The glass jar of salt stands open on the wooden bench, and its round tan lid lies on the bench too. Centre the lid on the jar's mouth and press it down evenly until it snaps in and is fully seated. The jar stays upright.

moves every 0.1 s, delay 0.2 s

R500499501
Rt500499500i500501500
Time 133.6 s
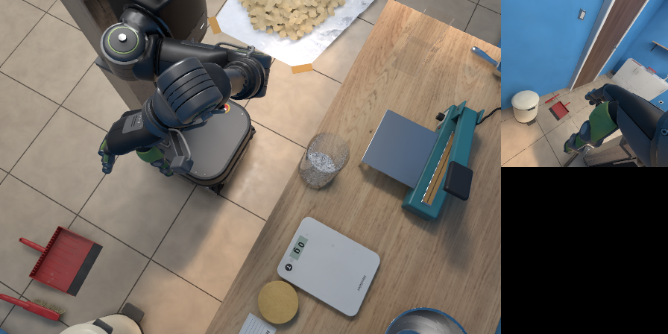C574 R456656294497596473400500509083t516498613i525600610m507602614r489602610l471598591e503674350

Rt500496499i500506498m500503499r500502499
Rt500490496i500511494m500508495r500506497l499503498
Rt500487495i500513492m500510494r500509495l498507495
Rt500488494i500511492m500509493r500512492l498510493
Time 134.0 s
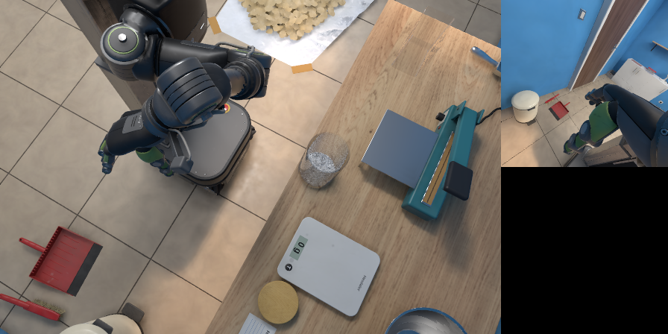C574 R456656294497596473400500509083t516497613i525600610m507602614r489602610l471598591e503674350

Rt500492496m500509494r500509494l497511490
hold
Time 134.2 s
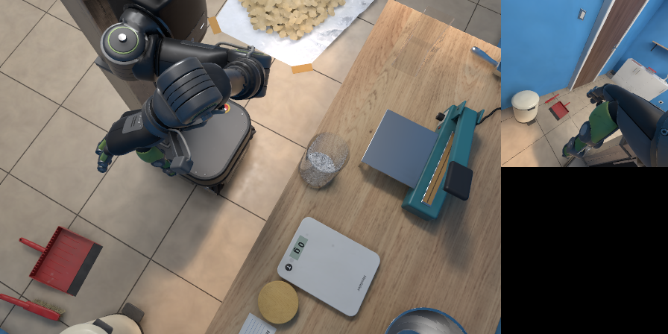C574 R456656294497596473400500509083t516490611i525609605m507608611r489606608l470599590e503674350

Ri500501499r500504497
Rl499503497
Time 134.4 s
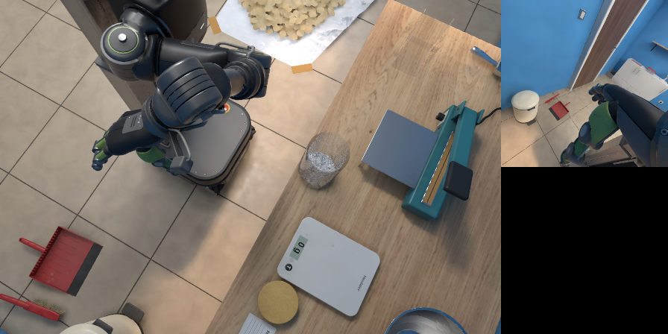C574 R456656294498596473400500509083t516484608i525614601m507613607r488613603l469605585e503674350

R502502495502497498500
R505506485505493495500
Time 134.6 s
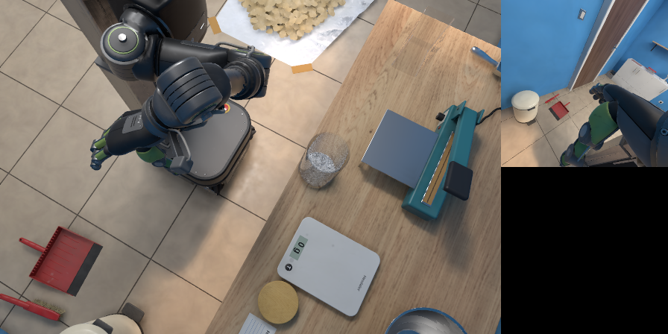C574 R456656294498596473400500509083t516483607i525615600m507617605r488615602l468608583e503674350

R509512474507490489500
R512519465509487483500
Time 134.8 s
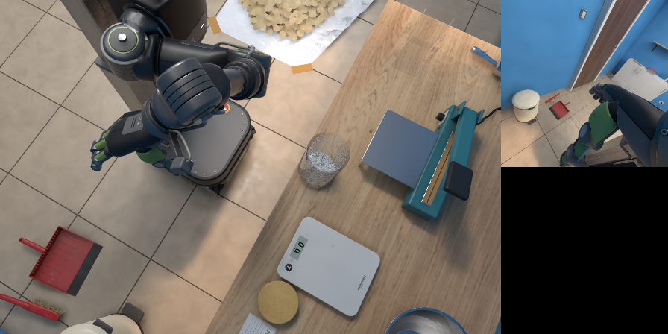C574 R457657293499597474400501507083t516483607i525615600m507617605r488617600l468609582e503673349

R514522463508487478500e493470484
R516523466506489474500e492468488
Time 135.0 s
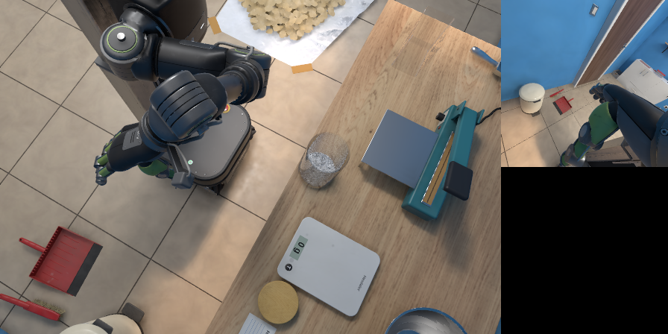C574 R458658289505597478400505502083t516483607i525615600m507617605r488617600l468609582e503670347

R518523472503492472500e491469492
R519523475500496471500e491476491
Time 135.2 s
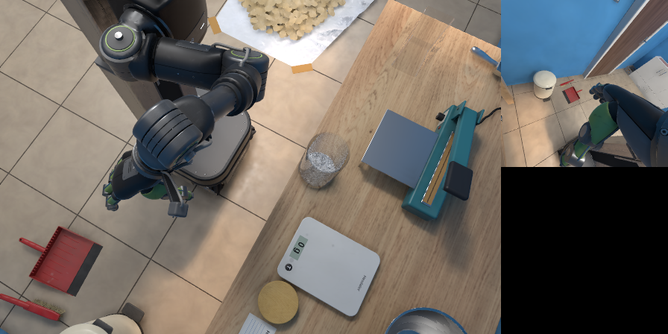C574 R462664279525596488403524492083t516483607i525615600m507617605r488617600l468609582e501664343

R519522477498499471500e491482491
R519521479497502470500e491480494
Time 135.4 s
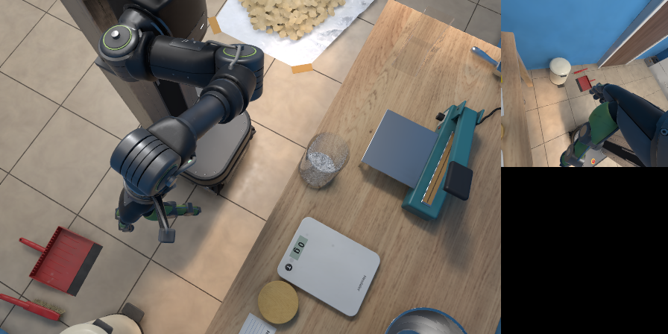C574 R466668274540591493409539488083t516483607i525615600m507617605r488617600l468609582e499657341

R520519482496505471500e492484496
R520518484496507472500
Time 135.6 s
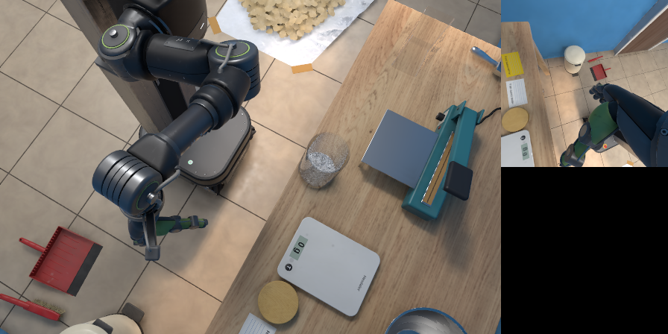C574 R472674267564577494423563486083t516483607i525615600m507617605r488617600l468609581e497653339

R520517484496509473500
R520515485496512473500
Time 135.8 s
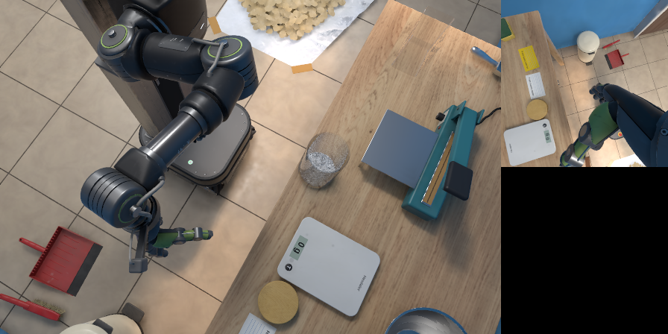C574 R477678263579561490438577486083t516483607i525615600m507617605r488617600l468610581e496649338

R519514486496514474500
R518514487496515476500
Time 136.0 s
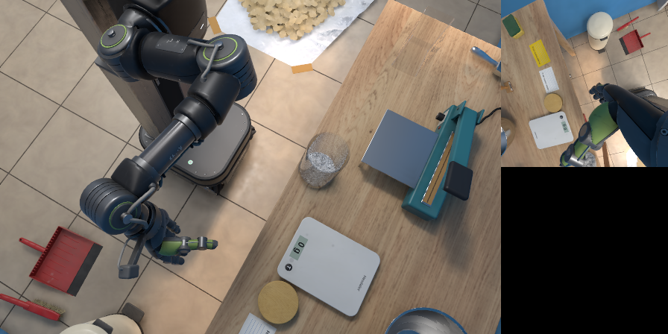C574 R481682259589543484455588488083t516483607i525615600m507617605r488617600l468610581e495648337

R518513488497516476500
R518512488498517476500
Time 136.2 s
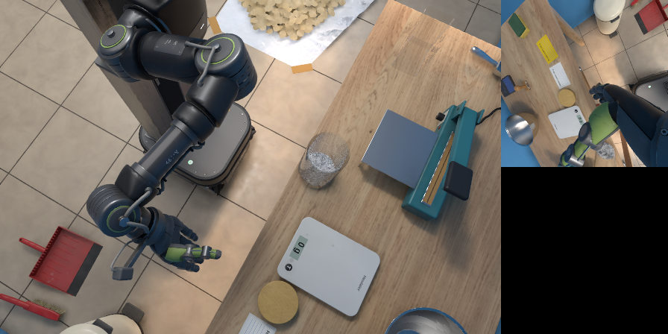C574 R486685255593524474472595489083t516483607i525615600m507617605r488617600l468610581e494648337

R517512488499519477500
R516512489500519478500
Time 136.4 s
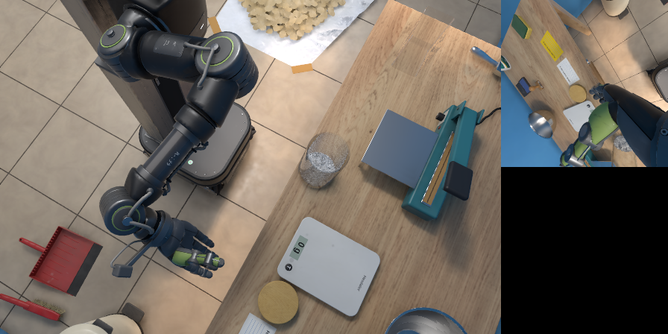C574 R489687252593511466484598489083t516483607i525615600m507617605r488617600l468610581e495648338

R515511490501520478500
R514511490502521479500e496487506
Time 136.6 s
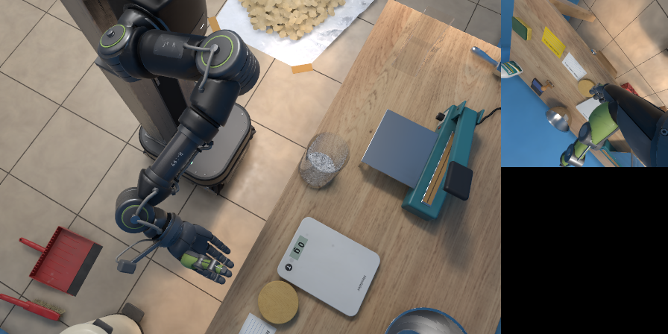C574 R494689248587490451505599488083t516483607i525615600m507617605r488617600l468610581e495648339

R513512490503521480500e488476500
R513512491504521480500e486478496
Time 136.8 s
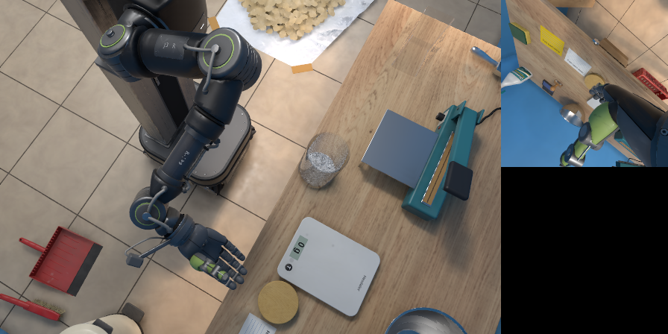C574 R497691245576477439520597487083t516483607i525615600m507617605r488617600l468610581e496648341

R513512492505520480500e493489498
R513511492506520480500e494494496
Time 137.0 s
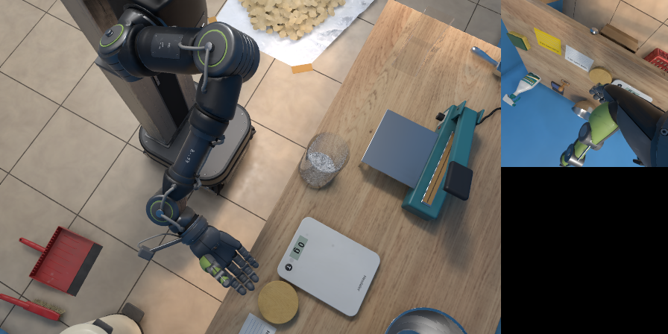C574 R500694243561467428532593485083t516483607i525615600m507617605r488617600l468610581e494643341

R513512492508520481500e494495494
R512512493509520481500e499500497
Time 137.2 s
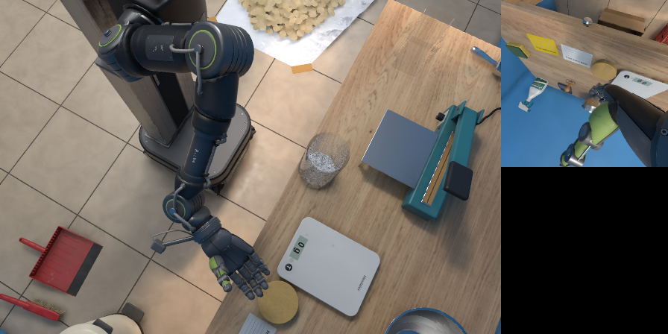C574 R502696240544462419544588482083t516483607i525615600m507617605r488617600l468610581e492640340

R511512494509519481500e503504499
R511513495510519480500
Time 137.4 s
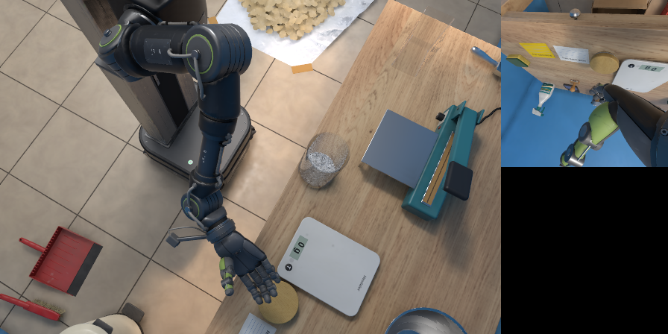C574 R505699238524461411554582479083t516483607i525615600m507617605r488617600l468610581e490639339

R511513495511518480500
R511512495511517480500
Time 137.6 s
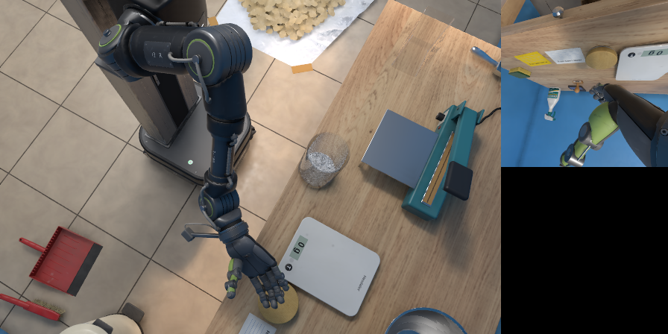C574 R507702236506465406562575476083t516483607i525615600m507617605r488617600l468610581e491640339

R510512496512516480500
R510512496513516479500
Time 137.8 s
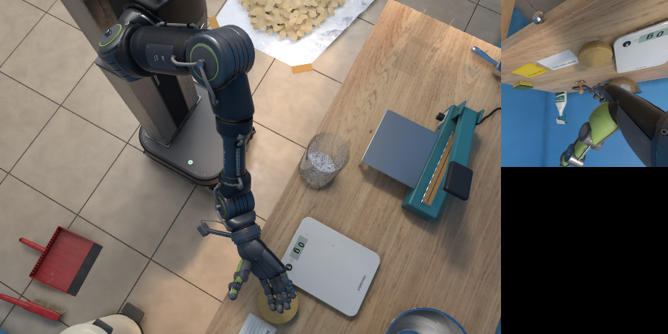C574 R508705235492471405568569473083t516483607i525615600m507617605r488617600l468610581e492642339

R510512497513515479500
R510512497513514479500e497503490
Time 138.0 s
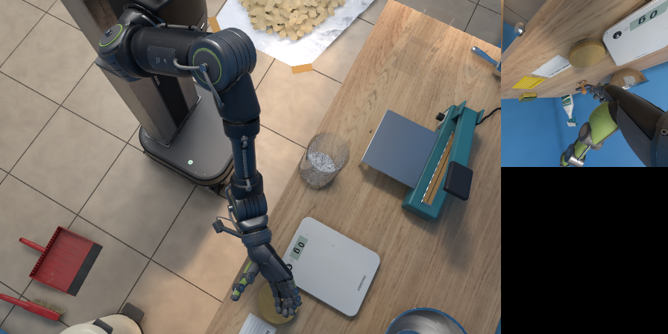C574 R511709233472485405575558469083t516483607i525615600m507617605r488617600l468610581e493643338

R510512497514513478500
R509512498515512478500
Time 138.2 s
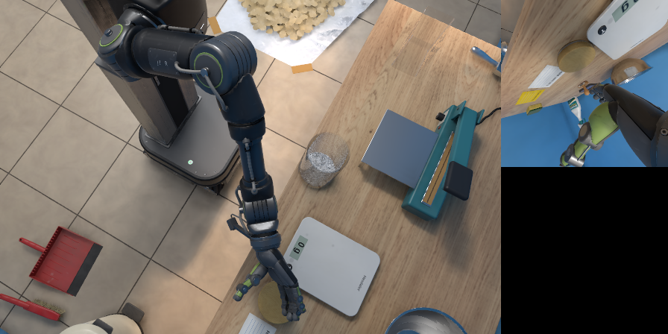C574 R513712232460500408580549465083t516483607i525615600m507617605r488617600l468610581e493645337

R509512499514511477500
R509511499514511477500
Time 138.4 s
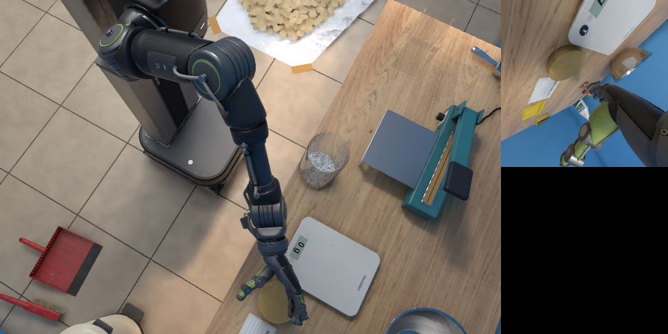C574 R515715232452517414583540462083t516483607i525615600m507617605r488617600l468610581e492645334

R509511499514510477500
R508510498514509476500
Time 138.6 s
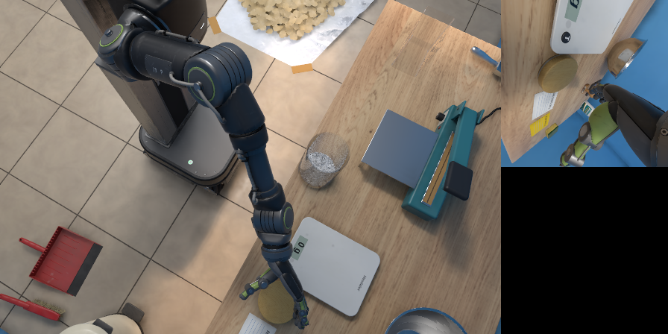C574 R517719231450535421586529458083t516483607i525615600m507617605r488617600l468610581e490645331

R506508499512507478500
R505507500510506481500
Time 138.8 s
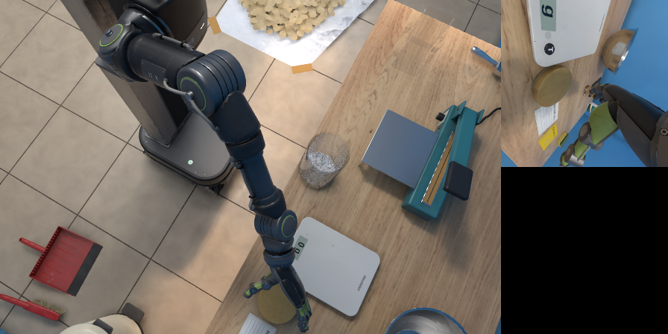C574 R518721231450547427586522455083t516483607i525615600m507617605r488617600l468610581e487645327

R504505501507504486500
R503502500505502491500
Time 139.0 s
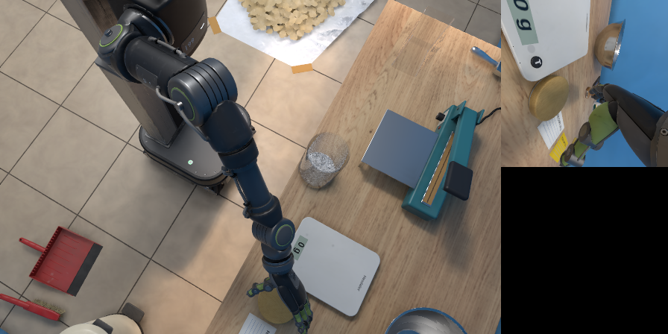C574 R521725231457566438586509450083t516483607i525615600m507617605r488617600l468610581e484644323

R501501501503501495500
R500501501
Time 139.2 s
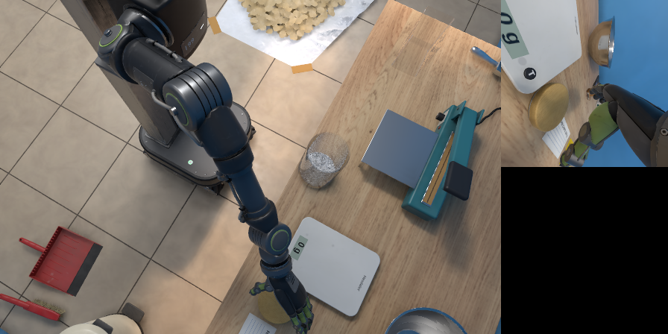C574 R522727231463574444585502447083t516483607i525615600m507617605r488617600l468610581e483644321

R500502501
hold
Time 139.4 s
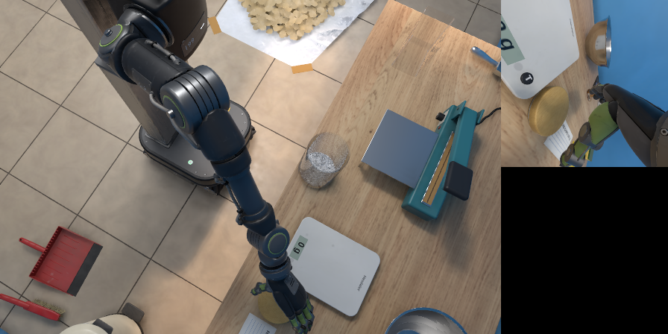C574 R522727231465577446585501447083t516483607i525615600m507617605r488617600l468610581e482644320

hold
hold
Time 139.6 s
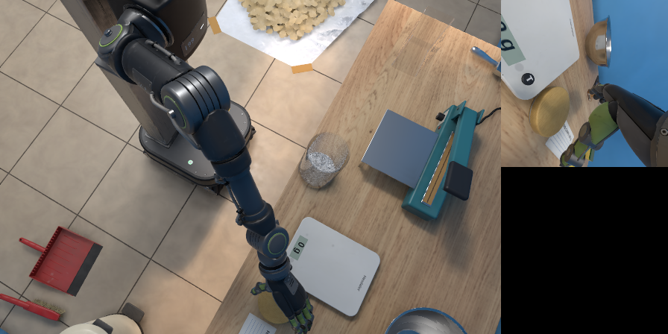C574 R522728231466577446585500447083t516483607i525615600m507617605r488617600l468610581e482645320

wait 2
R499498502
R499497503
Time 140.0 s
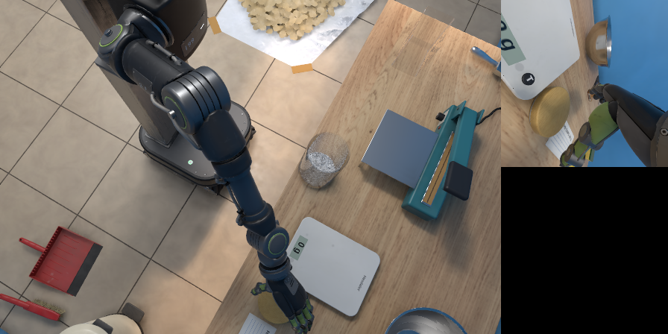C574 R522728231466577446585500447083t516483607i525615600m507617605r488617600l468610581e482645320

hold
hold
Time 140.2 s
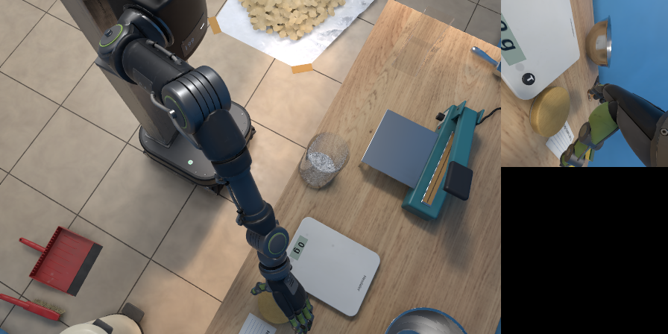C574 R522728231466577446585500447083t516483607i525615600m507617605r488617600l468610581e482645320

hold
R499507503e502504500
R499516506e502508497
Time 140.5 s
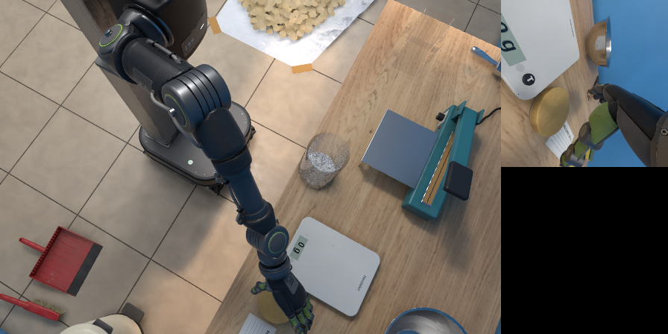C574 R522727231466577446585500447083t516483607i525615600m507617605r488617600l468610581e482644321

R500523506e499511492
R500525505
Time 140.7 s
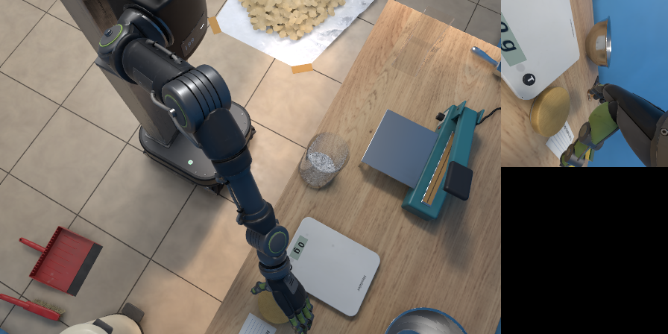C574 R522728231466577446585500447083t516483607i525615600m507617605r488617600l468610581e482645321

R499523503
R500517501
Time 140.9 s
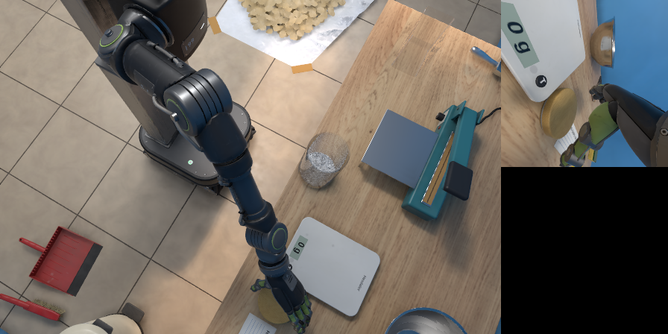C574 R522734233466577446585500447083t516483607i525615600m507617605r488617600l468610581e482647319

R500511501
R500506501
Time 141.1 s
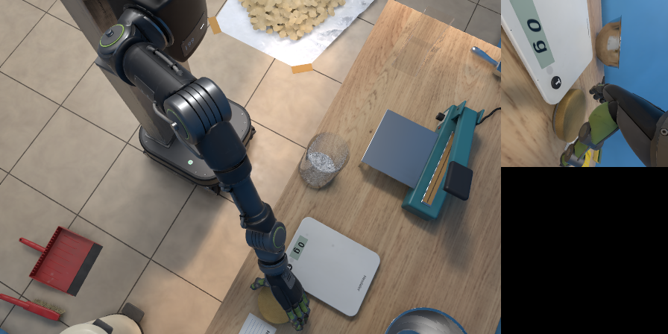C574 R522739233466577446585500447083t516483607i525615600m507617605r488617600l468610581e482650317

R499503501
hold
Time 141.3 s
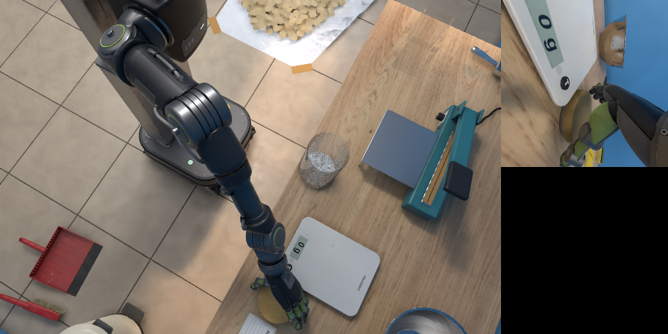C574 R522742233466577446585500447083t516483607i525615600m507617605r488617600l468610581e482653316

hold
R500498502t500503500i500497502m500497502r500497502l501497503
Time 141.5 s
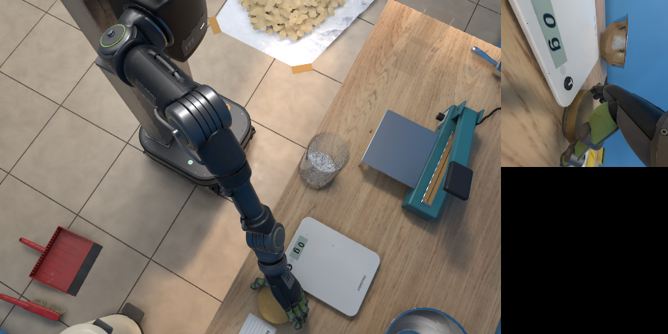C574 R522743233466577446585500447083t516483607i525615600m507617605r488617600l468610581e482653316

Rt500509503i500492506m500492506r500491506l502492507
Rt500512505i500488508m500488508r500488508l503489509
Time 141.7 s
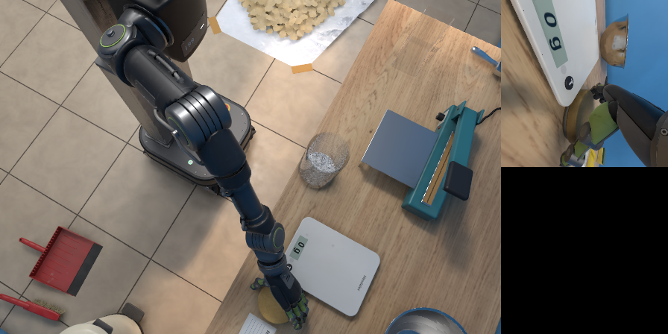C574 R522743233466577446585500447083t516483607i525615600m507617605r488617600l468610581e482653316

Rt500511505i500488507m500488507r500489507l503490507
Ri500493504m500487504r500489506l502492505
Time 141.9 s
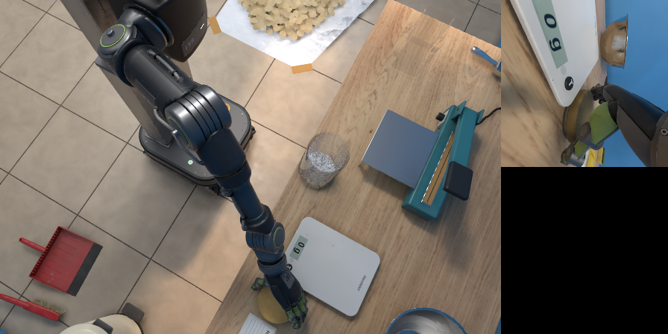C574 R522743233466577446585500447083t516487608i525611603m507613608r488612604l469605586e482653316

Rt500497499i500499501m500500499r500494503l501498501
Rt500500499i500497501m500503499
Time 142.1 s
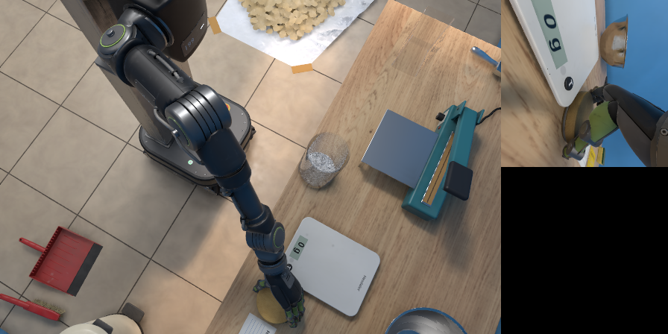C574 R522743233466577446585500447083t516491611i525606607m507605613r489606608l471598590e482653316

Rt500506501i500494502m500503499
Rt500508501m500499500
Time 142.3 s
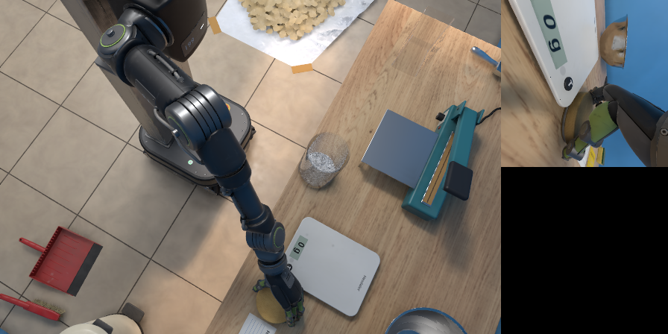C574 R522743233466577446585500447083t516490610i525607607m507604612r489601610l471596591e482653316

Rt501512502i500495502m500494502r500501500l500499500
Rt501512501i500491504m500493503r500497500l501497502
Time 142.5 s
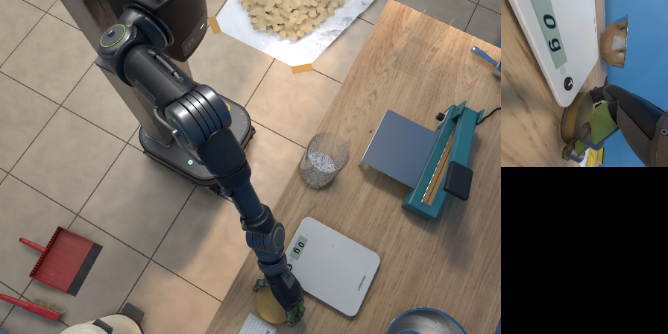C574 R522743233466577446585500447083t516491610i525604608m507606612r489599611l471597591e482653316

Rt501510501i499490504
hold
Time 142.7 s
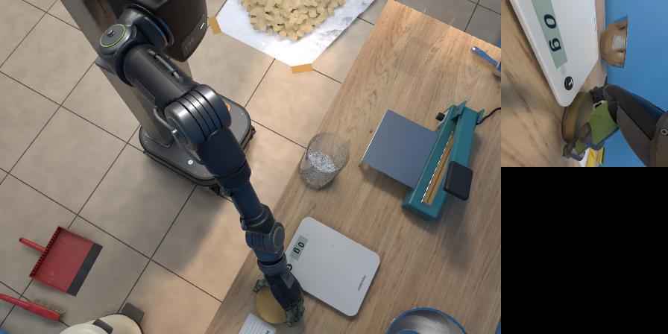C574 R522743233466577446585500447083t516493611i525605607m507604613r489600611l471596591e482653316

Rm500496501
hold
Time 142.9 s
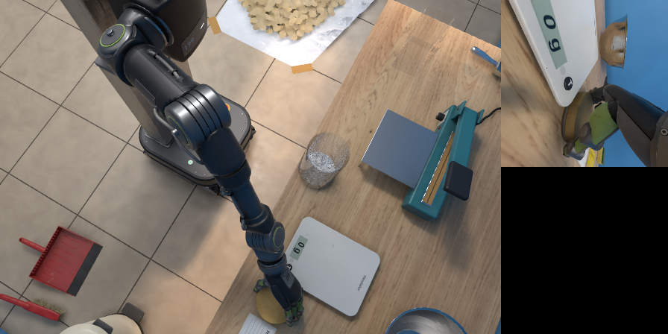C574 R522743233466577446585500447083t516493611i525607607m507603614r489596611l471595592e482653316

hold
R499489500
R500475502
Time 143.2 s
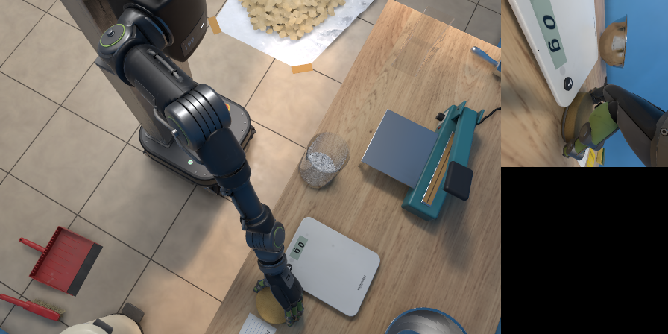C574 R522743233466577446585500447083t516493611i525606607m507603614r489596611l471594593e482653316

R503461508499499500500
R505454518499498500500
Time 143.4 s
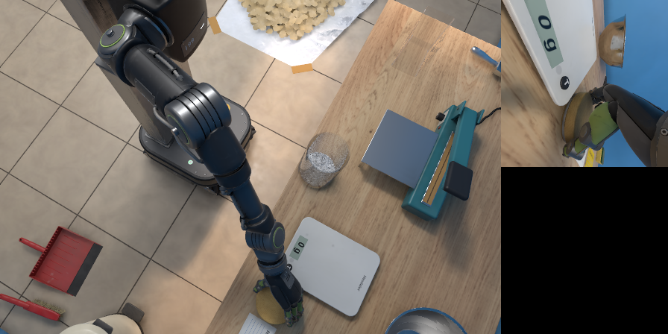C574 R522742233466577446585500447083t516493611i525606607m507602614r489596611l471594593e482652316

R508457530500497500500
R511465540500496500500
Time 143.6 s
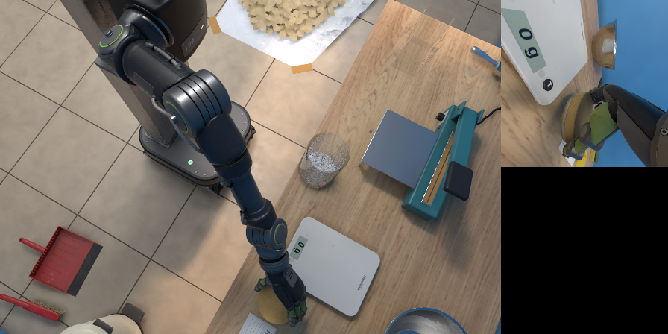C574 R523734234466577446585500447083t516493611i525606607m507602614r489596611l471594593e482646320

R514469545500495500500e495470532
R514471545500494501500e495474534
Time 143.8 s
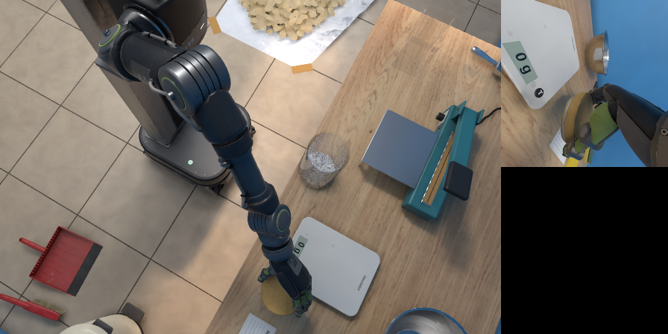C574 R525723242468577445587499450083t516493611i525606607m507602614r489596611l471594593e482638326

R513471545500494501500
R514471546500495500500
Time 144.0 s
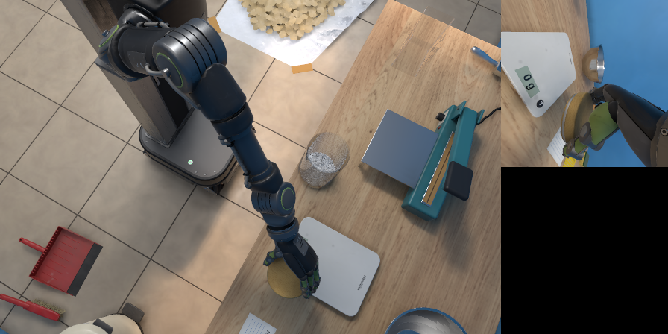C574 R529716252471577443589499454083t516493611i525606607m507602614r489596611l471594593e481631333

R514470546500495500500m500498500
R514471546500494501500
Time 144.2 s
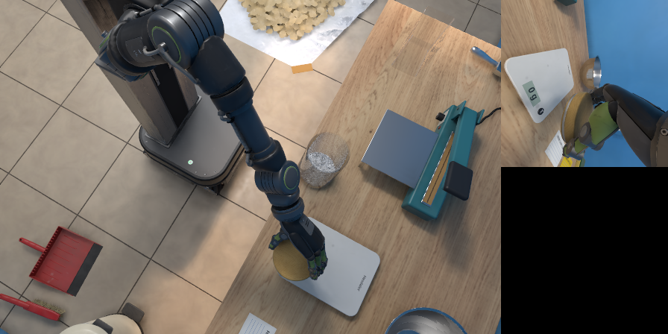C574 R532710261473577442591499458083t516493611i525606607m507602614r489596611l471594593e480626340

R515472546501494501500
R515474547501494500500
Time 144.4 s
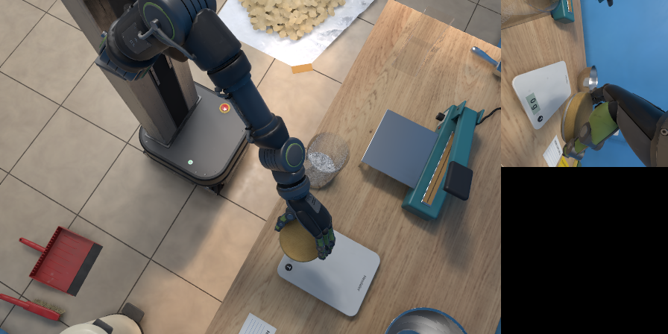C574 R535703271476577440592499461083t516493611i525606607m507603614r489596611l471594593e477622347

R516483549500493500500e485490516
R517491553500493500500e493494520
